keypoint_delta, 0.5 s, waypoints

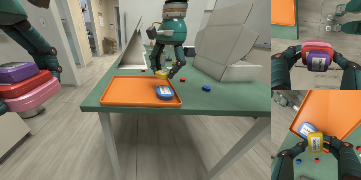R 98 122 318, -1 100 0, -60 0 80, 35, tips 0 -27 145, 12 25 146, -12 25 147. L -175 79 139, 0 100 -1, 1 -1 -100, 73, tips 0 47 145, 12 -43 147, -12 -43 147. Base. Head 0 32. Camera 200, 0 52 85, 100 0 0

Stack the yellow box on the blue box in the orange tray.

R500494473471500502529500494t500511497i500492498m500491498 L500500499500501515500501485t500488499i500509499m500509499 B500500500 E500500
